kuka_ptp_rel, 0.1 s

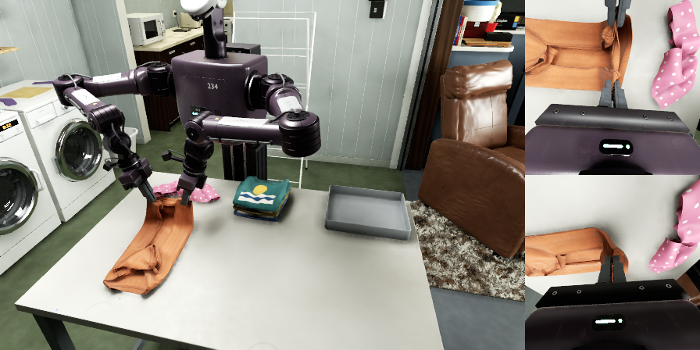R joints 87 53 -95 125 -69 6 57, 356 -100 894, -10 33 -94, -97 -26 2, 3. L joints 89 37 -98 132 -64 -12 107, 323 10 894, 7 -34 -94, -97 -26 1, 4. Torso joints 698. Base. Camera 1028 622 1513, -78 -37 -51, -42 91 -1

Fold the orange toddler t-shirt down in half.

R: PTP_REL {A1 0.42, A2 -1.20, A3 0.36, A4 -1.78, A5 -0.46, A6 0.81, A7 -0.36}
R: GRIP(3.9)
L: PTP_REL {A1 0.39, A2 0.64, A3 0.30, A4 -1.17, A5 -0.05, A6 1.26, A7 -1.45}
L: GRIP(4.2)
SET_torso({t1 4.4})
